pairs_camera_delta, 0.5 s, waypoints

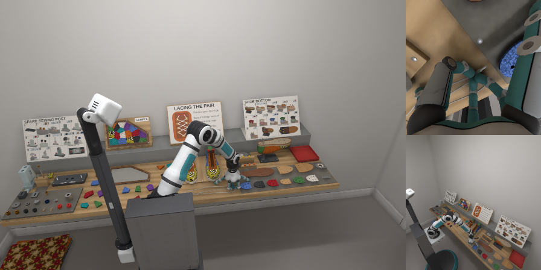R 196 343 1716, 7 83 55, 4 55 -83, 5, tips 0 -10 133, 113 -37 129, 7 8 133, -7 8 131, -113 -37 129. Base. Camera 1203, -5 -85 -53

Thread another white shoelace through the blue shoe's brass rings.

position x=+0 y=+1 z=+1 rotation rx=+0.1 ry=+0.1 rz=+0.1 grip=-5 thumb thumb_x=+0 thumb_y=+2 thumb_z=+0 index index_x=+0 index_y=+0 index_z=+0 middle middle_x=-1 middle_y=-1 middle_z=+0 ring ring_x=+4 ring_y=-5 ring_z=+2 little little_x=-1 little_y=+0 little_z=-1 | base forward=+0 left=-1 turn_left=+0.0
